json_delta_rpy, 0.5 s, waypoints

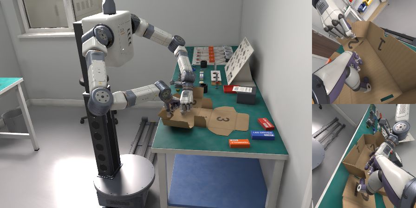R 410 -109 56, 14 0 -99, 3 100 0, 17, tips 17 24 106, 17 69 108, 6 44 74, -10 40 64, -22 40 58. L 458 21 -1, 11 -2 -99, 3 100 -1, 29, tips 16 -17 107, 16 -77 108, 6 -44 74, -10 -40 66, -21 -39 60. Base. Camera 769 -1355 764, -30 84 -44, 95 31 -6

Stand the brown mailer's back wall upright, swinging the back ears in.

{"right": {"position": {"x": 24.2, "y": -1.4, "z": 38.7}, "rotation": {"roll": 0.0, "pitch": 0.1, "yaw": 0.0}, "grip": 0.17, "thumb": {"thumb_x": 0.2, "thumb_y": 0.2, "thumb_z": -0.6}, "index": {"index_x": -0.3, "index_y": 0.0, "index_z": -0.1}, "middle": {"middle_x": 0.0, "middle_y": 0.1, "middle_z": 0.4}, "ring": {"ring_x": 0.0, "ring_y": 0.1, "ring_z": 1.0}, "little": {"little_x": 0.7, "little_y": -0.6, "little_z": 1.3}}, "left": {"position": {"x": -0.4, "y": 1.4, "z": -8.4}, "rotation": {"roll": 0.8, "pitch": 0.2, "yaw": -0.1}, "grip": 0.36, "thumb": {"thumb_x": -0.3, "thumb_y": 1.8, "thumb_z": -0.1}, "index": {"index_x": -2.0, "index_y": -7.9, "index_z": 3.0}, "middle": {"middle_x": 0.3, "middle_y": 0.1, "middle_z": 0.7}, "ring": {"ring_x": 0.0, "ring_y": -0.2, "ring_z": 0.5}, "little": {"little_x": 0.7, "little_y": -0.1, "little_z": 0.0}}, "base": {"forward": 0.0, "left": -0.1, "turn_left": 0.0}}
